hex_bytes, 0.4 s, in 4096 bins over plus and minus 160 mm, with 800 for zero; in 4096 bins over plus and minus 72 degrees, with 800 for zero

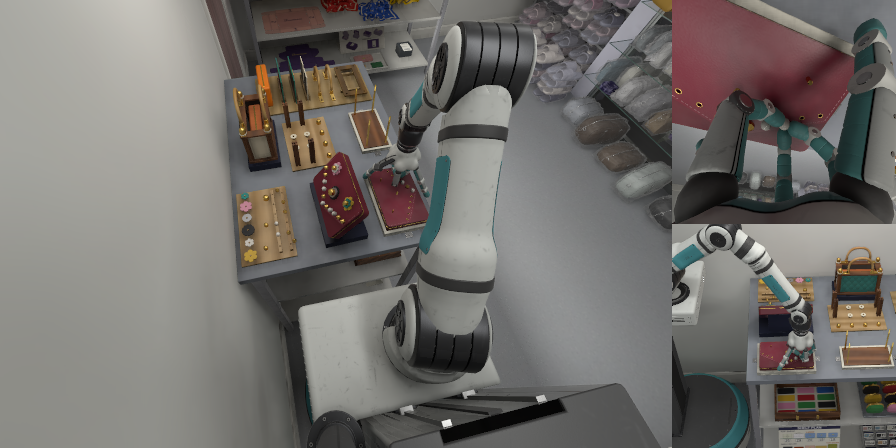R 205 781 623, 0 100 0, 36 0 93, 9, tips 0 -12 132, 101 -33 138, 7 10 133, -7 10 132, -105 -34 136. Base. Head -12 60. Camera 825, 0 87 50, 100 0 0

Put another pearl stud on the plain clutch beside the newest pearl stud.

8057FF81E800800800EED8007E18148008008008138268127EC81480B800800800800800800800800
